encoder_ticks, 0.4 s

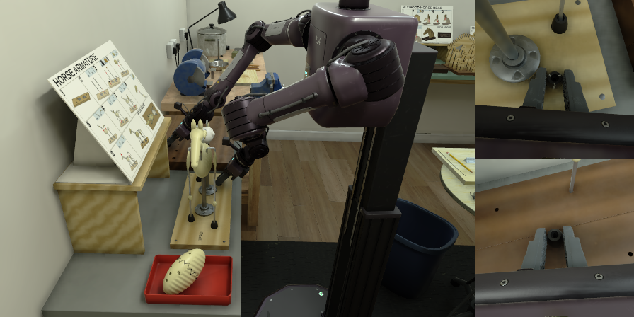R joints 69 61 -122 80 3 -26 -66, 586 -450 24, 71 -18 -68, -25 -97 0, 20. L joints 63 -15 -123 76 -40 -57 -29, 378 -183 0, 61 -21 -77, -33 -94 0, 20. Torso joints 895. Base. Camera 390 921 705, -6 -87 -49, -100 6 2
2836,2748,664,2958,2084,1748,1293,20,2760,1878,654,2914,1590,1394,1718,20,895,0,0,2048

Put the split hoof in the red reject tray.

2863,2785,666,3011,2067,1738,1274,0,2759,1891,677,2932,1576,1380,1709,0,893,0,0,2048
